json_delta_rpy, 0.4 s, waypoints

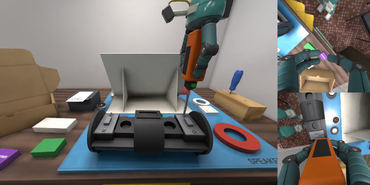R 415 -187 1037, 0 -2 -100, 96 -28 1, 35, tips 0 -29 145, 12 23 146, -12 24 146. L 336 252 998, 1 -1 -100, -63 77 -1, 15, tips 0 17 129, 12 -15 131, -12 -15 131. Base. Head -9 23. Camera 200 -15 1075, 91 -15 -39, -16 -99 0

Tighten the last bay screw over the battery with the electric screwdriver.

{"right": {"position": {"x": 0.8, "y": 0.3, "z": 4.0}, "rotation": {"roll": 0.0, "pitch": 0.0, "yaw": 1.3}, "grip": 0.16, "thumb": {"thumb_x": 0.0, "thumb_y": 31.7, "thumb_z": -12.4}, "index": {"index_x": 0.0, "index_y": -24.8, "index_z": -9.7}, "middle": {"middle_x": 0.0, "middle_y": -27.6, "middle_z": -11.0}}, "left": {"position": {"x": 0.2, "y": 0.2, "z": -0.7}, "rotation": {"roll": 0.0, "pitch": 0.1, "yaw": 0.0}, "thumb": {"thumb_x": 0.0, "thumb_y": 0.1, "thumb_z": -0.1}, "index": {"index_x": 0.0, "index_y": -0.1, "index_z": -0.1}, "middle": {"middle_x": 0.0, "middle_y": -0.1, "middle_z": -0.1}}}
